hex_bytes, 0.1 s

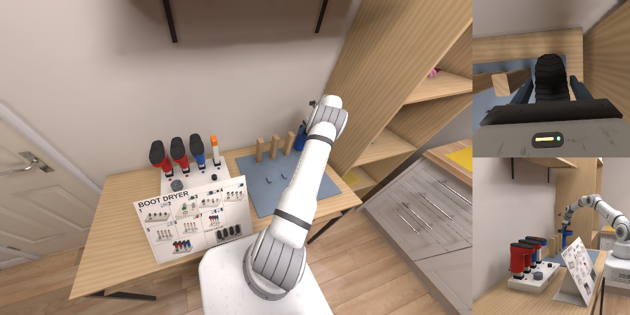R 430 610 785, -7 97 25, 96 -1 28, 75. Base. Head -17 47. Camera 792, 0 73 68, 100 0 0

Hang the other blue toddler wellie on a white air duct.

800800800800800800523800800800800800
